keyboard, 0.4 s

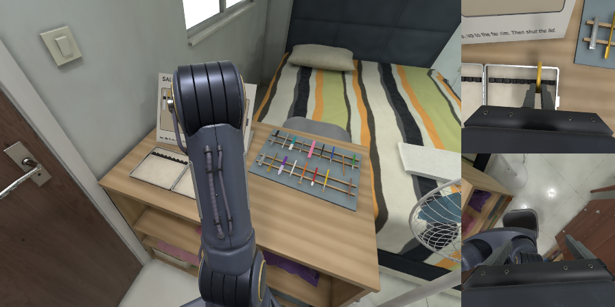R 349 338 -218, 0 100 0, 39 0 -92, 110. L -43 595 545, 11 96 25, 91 0 -40, 11. Base. Head 67 44. Camera 660, 0 70 72, 100 0 0

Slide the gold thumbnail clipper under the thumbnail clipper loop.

L> a93 f2 w17 q1 x11
